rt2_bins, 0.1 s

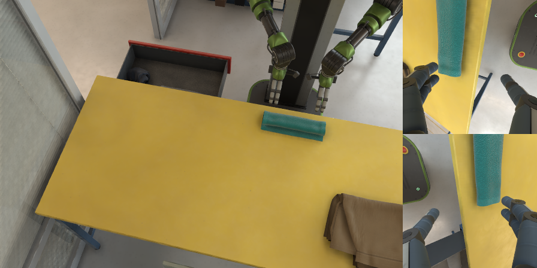R 312 -96 880, 46 1 -89, 89 1 46, 107, tips 0 -63 146, 12 61 147, -12 62 147. L 311 102 880, 46 0 -89, -89 -1 -46, 107, tips 0 63 146, 12 -61 147, -12 -61 147. Base. Camera 1326 -144 2328, -45 -14 -88, -23 97 -3

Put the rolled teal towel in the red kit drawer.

0 131 129 128 128 129 128 37 128 128 128 128 128 128 128 128 128 131 128 128 128 129 128 37 128 128 128 128 128 128 128 128 128 128 128 128
